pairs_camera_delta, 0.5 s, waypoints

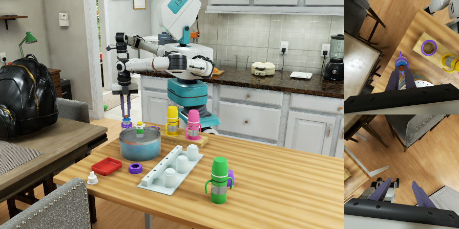R -318 -237 2125, 0 94 34, -28 -32 90, 74. L -241 1 1717, 0 94 33, 98 -7 19, 16. Base. Camera 715, 0 -94 -33

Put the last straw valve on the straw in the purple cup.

R: position x=+0 y=+0 z=+0 | L: position x=+0 y=+1 z=+0 rotation rx=+0.0 ry=+0.0 rz=+0.0 grip=+15 | base forward=+0 left=+0 turn_left=+0.0
